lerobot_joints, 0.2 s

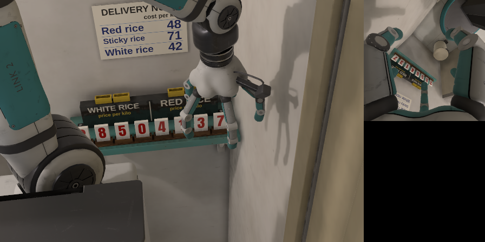R joints 59 -13 138 6 47 -142, 257 -284 329, 14 -7 -99, 19 98 -4, 131, tips 0 -74 147, 70 -23 147, 43 59 147, -43 59 147, -70 -23 147. Torso joints 860. Camera -471 -157 898, 79 -5 -62, -10 -99 -5
{"j1.pos": 58.6, "j2.pos": -12.8, "j3.pos": 138.1, "j4.pos": 6.3, "j5.pos": 47.2, "j6.pos": -141.5, "grip.pos": 83, "thumb_x.pos": 0.0, "thumb_y.pos": -74.2, "thumb_z.pos": 147.0, "index_x.pos": 69.5, "index_y.pos": -22.8, "index_z.pos": 147.0, "middle_x.pos": 43.1, "middle_y.pos": 59.3, "middle_z.pos": 147.0, "ring_x.pos": -43.1, "ring_y.pos": 59.3, "ring_z.pos": 147.0, "little_x.pos": -69.5, "little_y.pos": -22.8, "little_z.pos": 147.0, "t1.pos": 860.2}

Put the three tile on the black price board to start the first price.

{"j1.pos": 55.0, "j2.pos": -12.9, "j3.pos": 140.2, "j4.pos": 11.4, "j5.pos": 39.7, "j6.pos": -134.7, "grip.pos": 73, "thumb_x.pos": 0.0, "thumb_y.pos": -69.2, "thumb_z.pos": 147.0, "index_x.pos": 59.5, "index_y.pos": -18.8, "index_z.pos": 147.0, "middle_x.pos": 37.1, "middle_y.pos": 50.3, "middle_z.pos": 147.0, "ring_x.pos": -37.1, "ring_y.pos": 50.3, "ring_z.pos": 147.0, "little_x.pos": -59.5, "little_y.pos": -18.8, "little_z.pos": 147.0, "t1.pos": 860.1}
